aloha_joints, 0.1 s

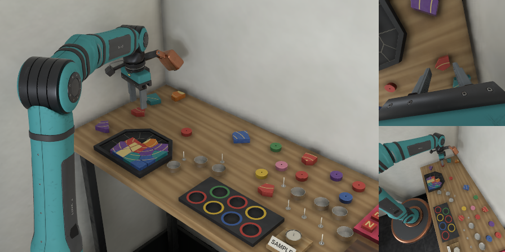R joints -29 9 99 0 72 39, 653 322 52, 0 0 -100, 18 98 0, 53. Camera -423 -929 992, 61 58 -54, 67 -74 -3
[-0.499, 0.151, 1.726, -0.004, 1.259, 0.682, 0.48]

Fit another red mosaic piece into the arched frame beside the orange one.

[-0.484, 0.164, 1.710, 0.035, 1.299, 0.740, 0.42]
